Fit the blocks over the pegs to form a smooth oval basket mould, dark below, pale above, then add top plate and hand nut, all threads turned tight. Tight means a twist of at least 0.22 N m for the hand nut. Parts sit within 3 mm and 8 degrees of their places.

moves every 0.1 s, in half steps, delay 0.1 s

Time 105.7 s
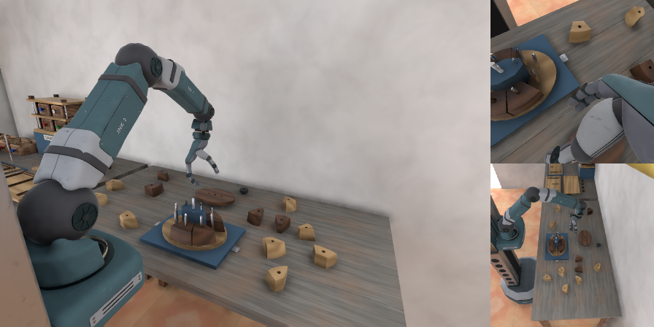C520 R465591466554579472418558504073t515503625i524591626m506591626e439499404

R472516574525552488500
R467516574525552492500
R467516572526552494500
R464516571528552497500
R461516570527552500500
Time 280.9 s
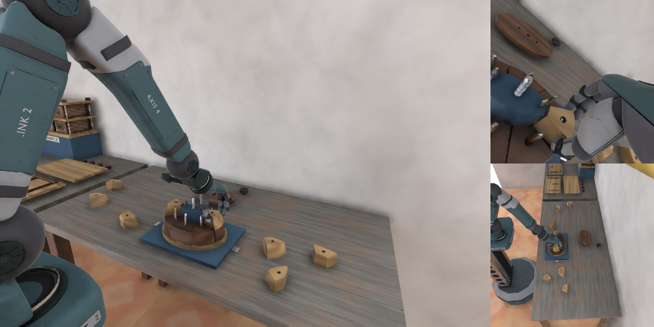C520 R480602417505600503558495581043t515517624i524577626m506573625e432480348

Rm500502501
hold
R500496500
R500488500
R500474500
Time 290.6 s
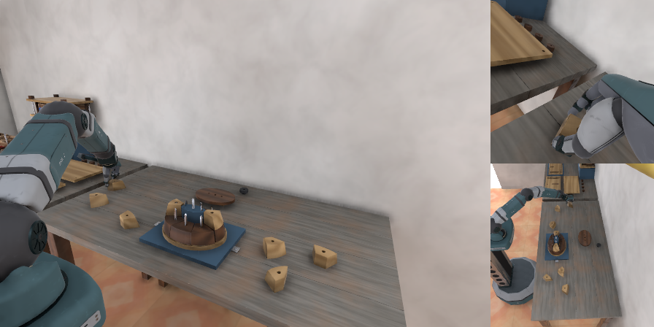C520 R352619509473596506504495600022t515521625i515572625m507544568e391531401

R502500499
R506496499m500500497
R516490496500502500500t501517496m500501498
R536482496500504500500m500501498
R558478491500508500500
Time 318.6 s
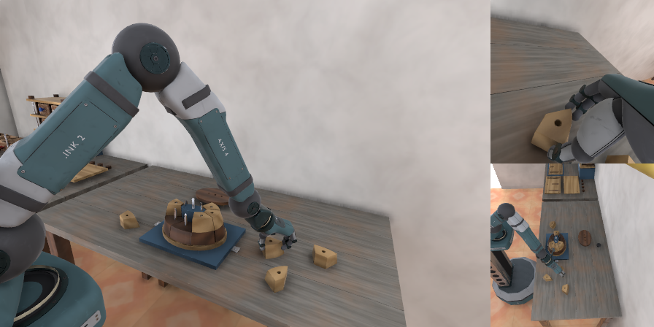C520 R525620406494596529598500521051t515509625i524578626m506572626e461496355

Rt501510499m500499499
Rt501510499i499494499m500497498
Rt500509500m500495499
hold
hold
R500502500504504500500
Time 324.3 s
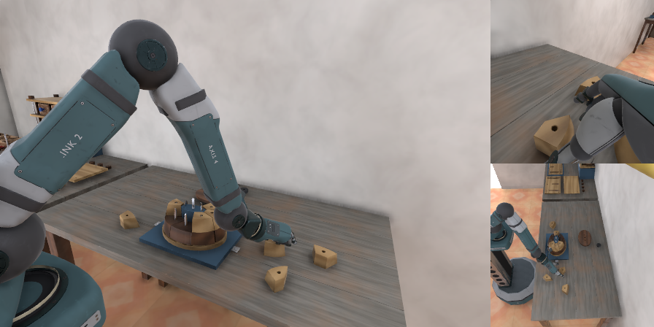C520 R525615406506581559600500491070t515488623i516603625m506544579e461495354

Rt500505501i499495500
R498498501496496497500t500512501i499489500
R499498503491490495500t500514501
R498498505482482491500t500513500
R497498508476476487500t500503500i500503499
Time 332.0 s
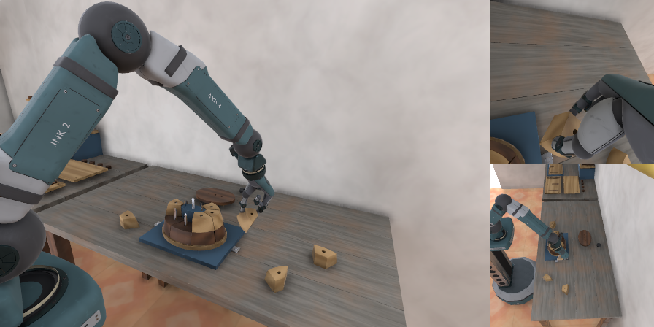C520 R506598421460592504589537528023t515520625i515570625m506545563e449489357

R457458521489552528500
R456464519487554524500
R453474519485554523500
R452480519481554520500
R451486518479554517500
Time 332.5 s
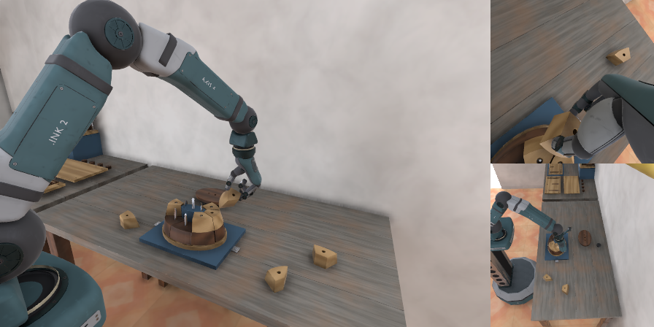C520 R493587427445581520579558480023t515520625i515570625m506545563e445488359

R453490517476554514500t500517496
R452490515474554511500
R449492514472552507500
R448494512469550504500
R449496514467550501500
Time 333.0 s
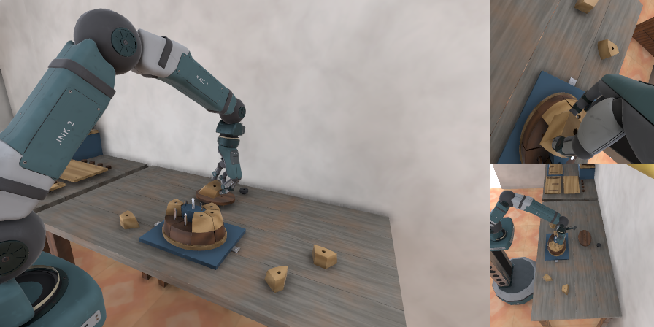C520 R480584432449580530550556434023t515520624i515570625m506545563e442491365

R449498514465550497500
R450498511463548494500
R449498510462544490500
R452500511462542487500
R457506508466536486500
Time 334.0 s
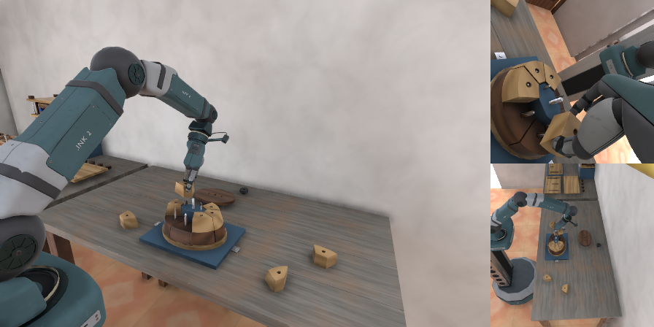C520 R458587436479597507493506400023t515520624i515570625m506545563e437503383

hold
hold
hold
hold
R502500499
hold
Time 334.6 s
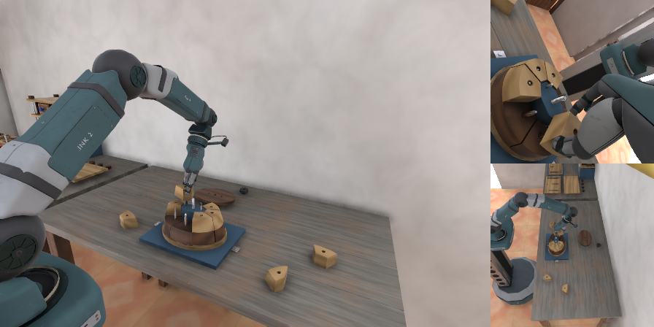C520 R457589436479598507493505400023t515520624i515570625m506545563e437504384

R502498499
hold
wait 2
R503502501
R503504501500502500500
R503508501
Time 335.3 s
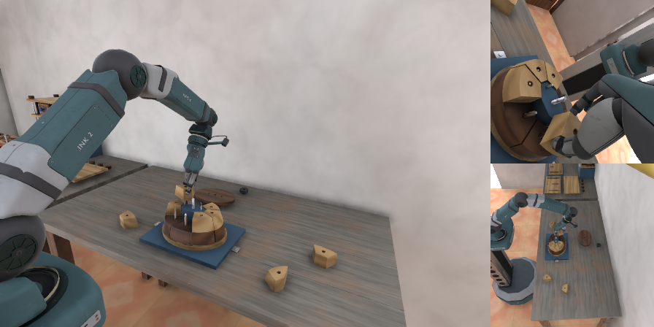C520 R458589436479597507493506400023t515520624i515570625m506545563e437504384

R503510501
R504510503
R501510502
R500512500
R499512498
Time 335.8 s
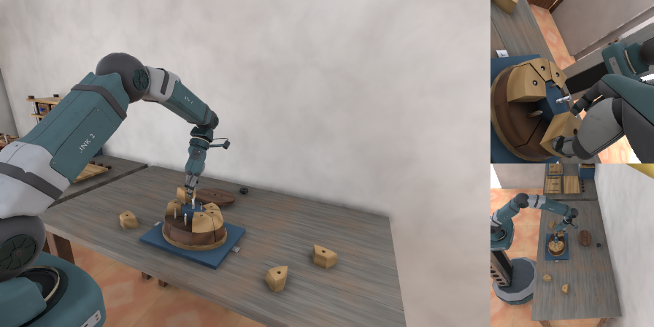C520 R459592437479598507492505400023t515520624i515570625m506545563e438505385

R499510498
R499510498
R497512499
R498512501
R500510500
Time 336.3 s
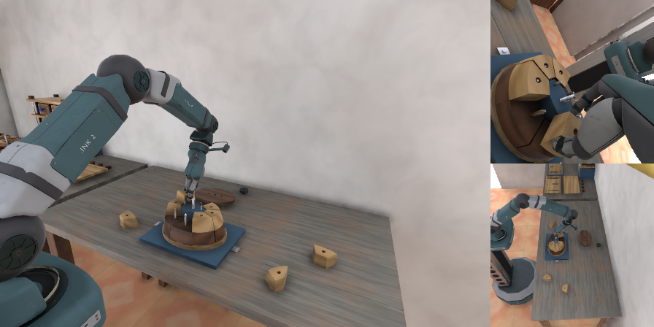C520 R458595436479598507492505400023t515520624i515570625m506545563e438506385

R500510500
R499510498
R498510501
R500506500
R500500500500500500500
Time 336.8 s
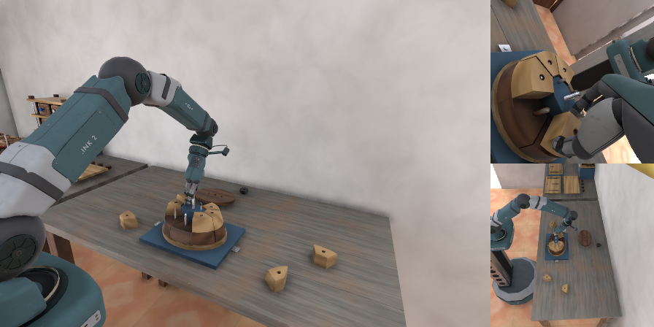C520 R458598436479598507492505400023t515520624i515570625m506545563e438507386

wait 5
R500498500
hold
hold
hold
Rt500509499i501491498
Rt500499500i500499500
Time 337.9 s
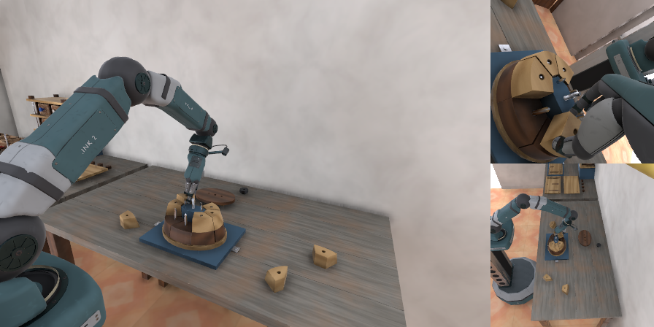C520 R458598436479598507492505400023t515520624i514570625m506545563e438507386

Rt500498500i500502500
Rt500496500i500504500
Ri500504500
Rt500499500i500504500m500499503
Rt500502500m500500506
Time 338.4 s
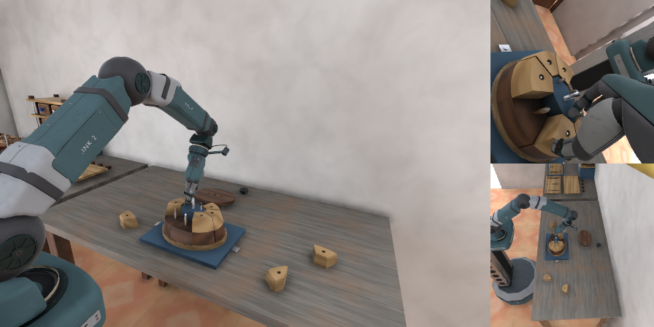C520 R458598436479598507492505400028t515516625i514574626m506545563e438507386

Rm500500506
Ri501501500m500499505
hold
R500496500
R500490500m500500502
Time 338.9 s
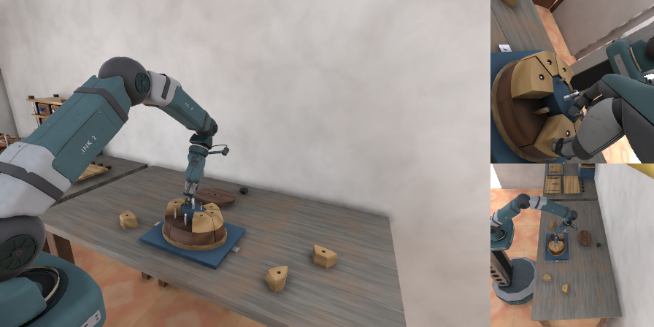C520 R458598436479598507492505400027t515518624i515576626m506544570e438507386

R502480499m500500503
R502470499
R500468500
R500472500
R500482500m500500501
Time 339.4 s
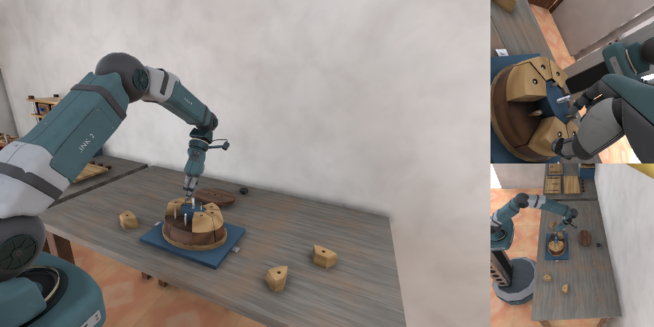C520 R458592436479598507492506400027t515518625i515576626m506543574e437505384

R500492500
hold
hold
hold
Rt500497501i500504501m500500504
Rt500488501i503513501m499502520
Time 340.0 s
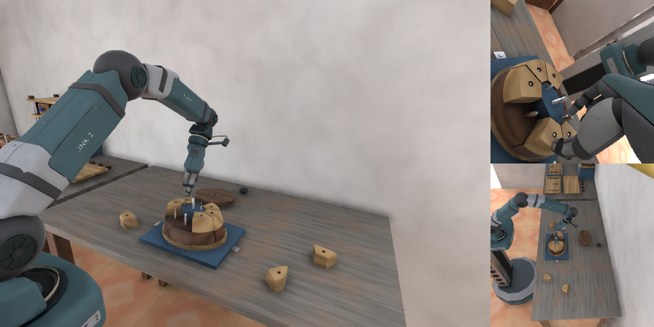C520 R458589436479598507492505400027t515518625i515576626m506543575e437504384

Rt500478500i505524500m498523542
Rt501476498i506523498m500555544
Rt501481497i506514498m501554529
Ri504506498m502536510
Rm501519500
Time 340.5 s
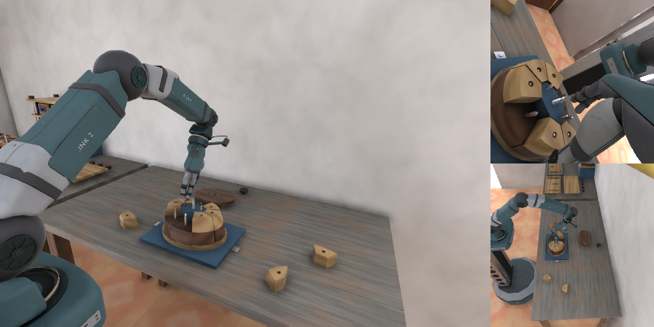C520 R458590436479598507492505400092t515491624i522602626m506594626e437504384

hold
hold
R502492499t500510502i500497500m500494500
R505484497503498501500t500511502i500491500m500488500
R514480493509494505500m500488500
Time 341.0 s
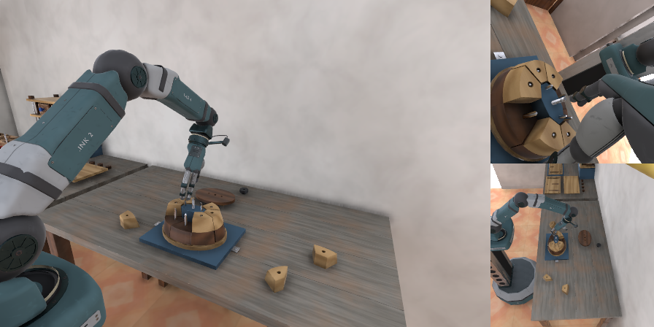C520 R458588436479598507492506400093t516492624i523598627m506602625e437504384

R527480487515488508500t499505500m500495500
R544484481526480512500m500498500
R558492473533472513500t500503500i500502500m500497500
R566502467539464512500t501500500i500501500m500499500
R569510464542460508500t500501500
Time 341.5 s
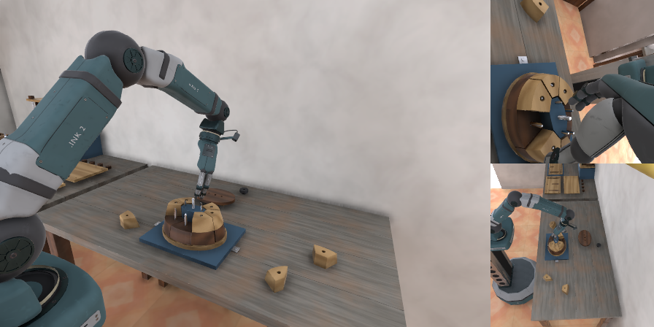C520 R469585432467592523508527404078t515501624i523594626m506593625e440497375

R568518462541456502500i500499500
R567522460539454498500
R565526459537452493500
R564528457534452488500t500499500
R560530455530450483500
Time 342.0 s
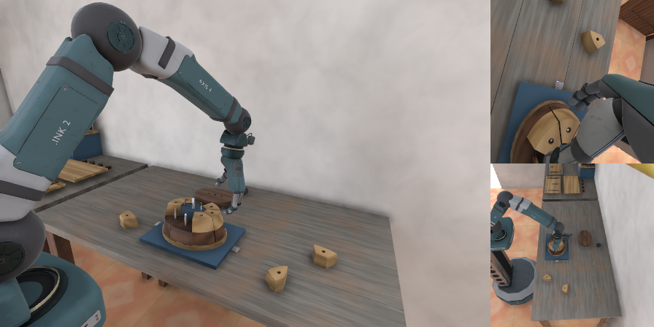C520 R488590421454581537545557431077t515501624i523593626m506593625e444489361

R557530454526450480500
R557530454522450476500
R556530450518450473500
R553528449513450471500
R552528447509450469500
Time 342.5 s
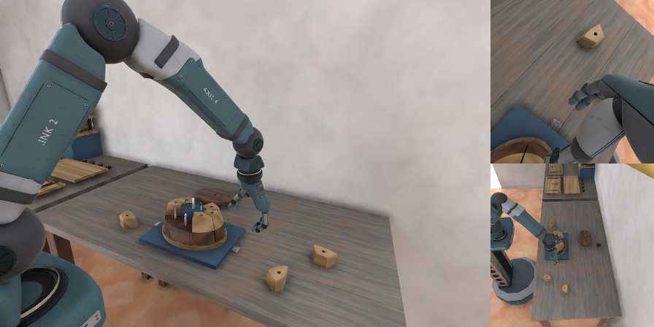C520 R503598408454583532579555473078t515500624i523593626m506593625e447486352

R549528445505450464500
R546528444502450463500
R543526443497452462500
R541526442494454461500
R537526444490458462500
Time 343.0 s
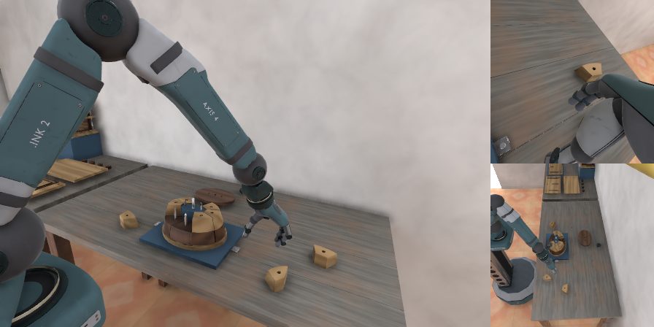C520 R516606394472595515596525515078t515500624i523593626m506593625e450486346

R532528446489462463500
R526526454487468469500
R520522463488476475500
R512518479492486484500
R505514488496494491500
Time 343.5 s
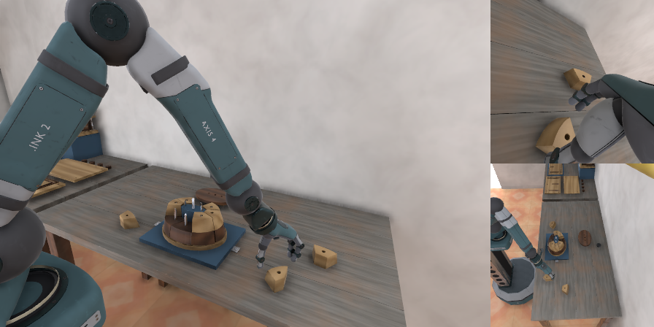C520 R524613381498600501591502542078t515500624i523593626m506593625e454487344

R504508494498498496500
R501502497
R500498500500500500500
hold
R500500500
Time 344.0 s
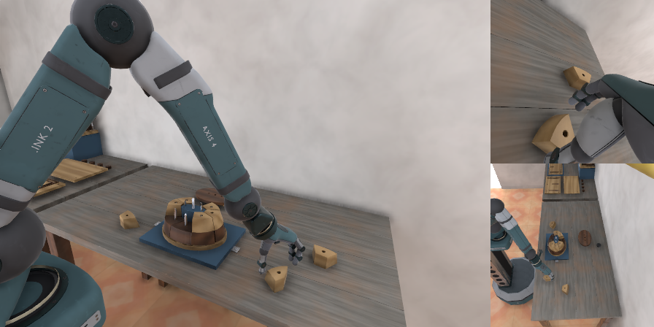C520 R524614380500600500590500543078t515500624i523593626m506593625e456488344

hold
R500502500t500505500i500497500m500495500
R500508500
R500516500i500497500m500495500
R500524500t500504500i500497500m500495500
R498524501t500504500i500496500m500495500
R498518501t500504500m500495500
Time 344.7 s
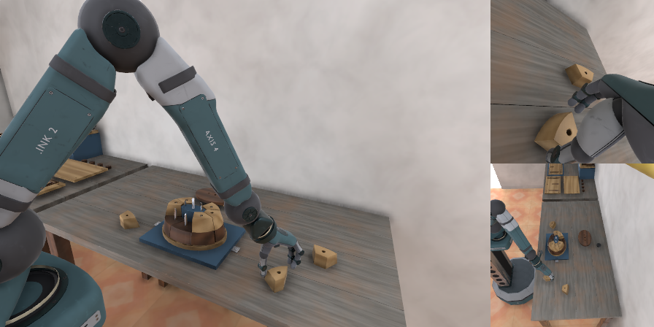C520 R524617380500600500590500543068t515505624i523590626m506587625e458490345

R500512500t500504500i501496500m500495500
Rt500504500i501496500m500495500
Rt500504500i500496500m500495500
Rt500504500i500496500m500495500
Rt500504500i500495500m500495500
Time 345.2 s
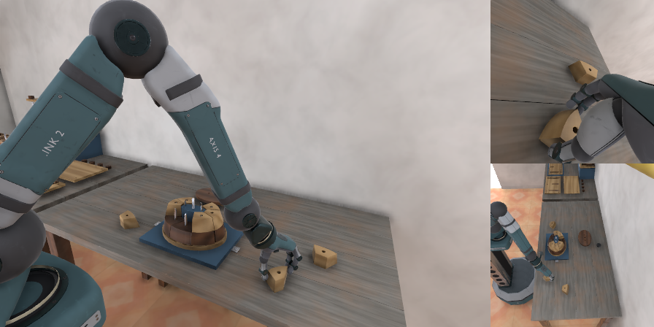C520 R524620380500600500590500543055t515511624i524583626m506579625e460491346

Rt500504500i500495500m500495500
Rt500499500i500495500m501500500
Ri500495500m500501500
Ri500494500
Ri500494500
Ri500493500
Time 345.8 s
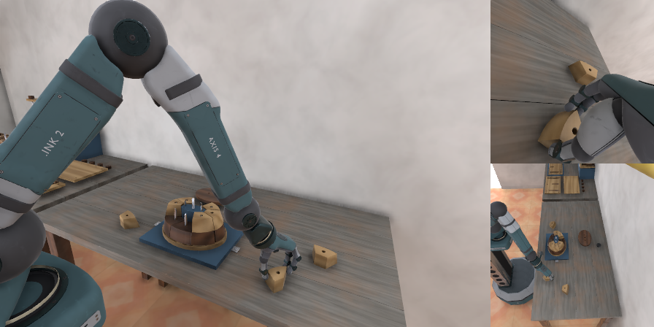C520 R524620380500600500590500543050t515511625i524576626m506577626e460491346

Ri499493500
Ri499493500
Ri499492500
Ri500492499
Ri500491499
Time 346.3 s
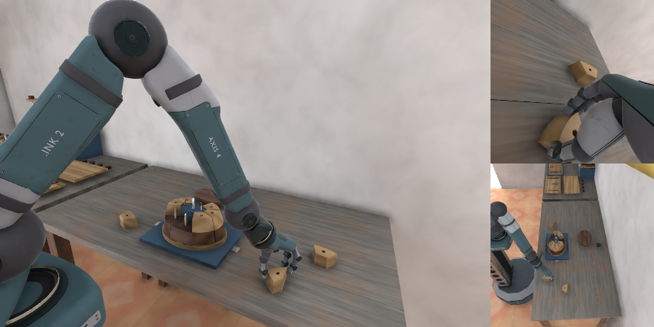C520 R524620380500600500590500543047t515510625i524567626m506577626e460491346

Ri500491499
hold
Ri499492499
Ri499492499
hold
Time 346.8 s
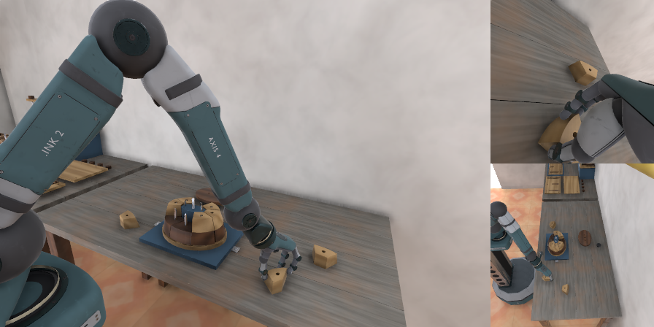C520 R524620380500600500590500543044t515509624i525559626m506577626e460491346

Rt501504500i499498499m501498499
Rt501509500i499498499m500496499
Rt501512499i499497498m500495498
Rt501510499i499497499m500496499
Rt501507499
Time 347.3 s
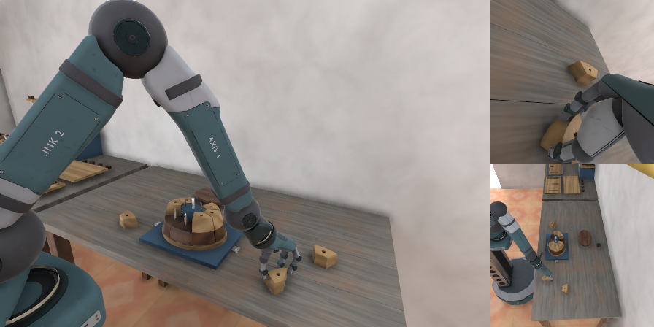C520 R524620380500600500590500543041t514511625i524556626m506577625e460491346

Rt501505500i499498500
Rt500502500i500499500m500498500
Rt500499500i500501500m500501500
Rt500498500i500503500m500503500
Rt500496500i500505500m500505500
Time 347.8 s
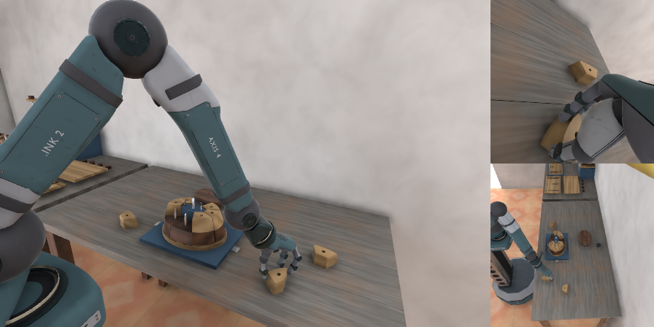C520 R524620380500600500590500543042t514510624i524555626m505579626e460491346

Rt501491500i501522500m500511500
Rt501495500i500529499m501508500
Rt501501500i499522499m501502500
Rt500506500i499510499m501496500
hold
